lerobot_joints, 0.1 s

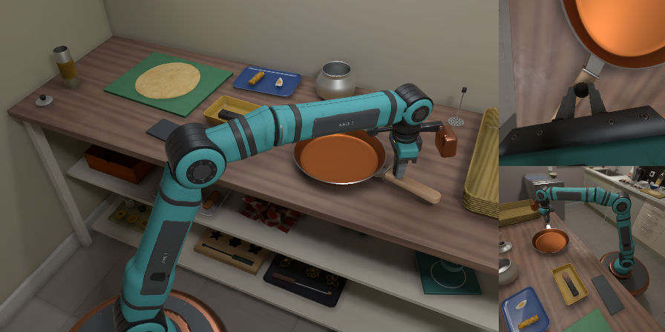R joints 23 20 77 0 83 18, 794 -311 76, 0 0 -100, 65 76 0, 24. Camera -132 -831 1034, 45 58 -67, 75 -66 -7
{"j1.pos": 23.0, "j2.pos": 19.7, "j3.pos": 77.1, "j4.pos": 0.1, "j5.pos": 83.1, "j6.pos": 17.6, "grip.pos": 22}

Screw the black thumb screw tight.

{"j1.pos": 23.0, "j2.pos": 19.6, "j3.pos": 77.3, "j4.pos": -0.3, "j5.pos": 82.8, "j6.pos": 51.7, "grip.pos": 0}
